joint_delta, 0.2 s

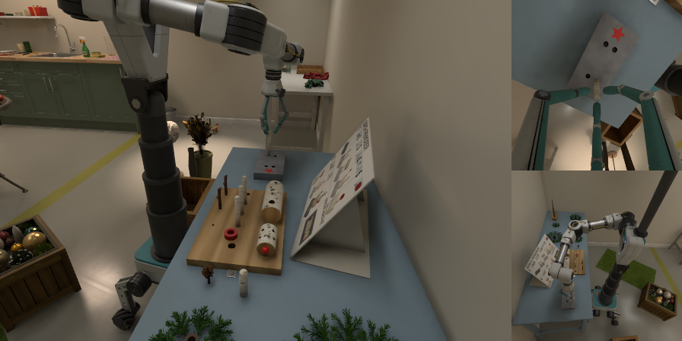R joints 79 -8 -102 75 -96 77 75, 377 234 120, -3 0 -100, -99 -17 3, 27, tips 0 -20 199, 18 10 200, -17 10 200. Torso joints 484. Base. Camera 649 -829 511, -26 85 -46, 95 30 1

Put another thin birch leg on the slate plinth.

R518546506558505507510501t500500500i500500500m500500500 B500500500
